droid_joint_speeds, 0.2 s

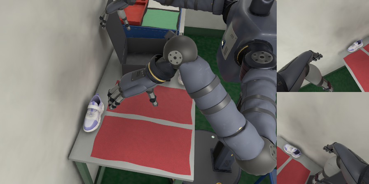R joints 84 21 -57 92 50 -103 54, 607 -72 484, 0 0 -100, 100 0 0, 96, tips 15 -12 123, 21 106 124, 4 106 125, -13 107 122, -28 104 102. L joints 80 78 -39 108 83 -98 26, 464 412 549, 0 0 -100, -100 0 0, 96, tips 15 12 123, 21 -106 124, 4 -106 125, -13 -107 122, -28 -104 102. Torso joints 841. Base. Camera 409 836 1055, 7 -67 -74, -99 -10 0

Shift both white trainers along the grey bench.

[0.00, 0.00, 0.00, 0.01, 0.00, -0.01, 0.01, 0.00, 0.000, 0.000, 0.000, 0.000, 0.000, 0.000, 0.000, 0.000, 0.000, 0.000, 0.000, 0.000, 0.000, 0.000, 0.000, 0.00, 0.01, 0.00, 0.01, 0.01, 0.00, 0.00, 0.00, 0.000, 0.000, 0.000, 0.000, 0.000, 0.000, 0.000, 0.000, 0.000, 0.000, 0.000, 0.000, 0.000, 0.000, 0.000, 0.000, 0.000, 0.000, -0.55]
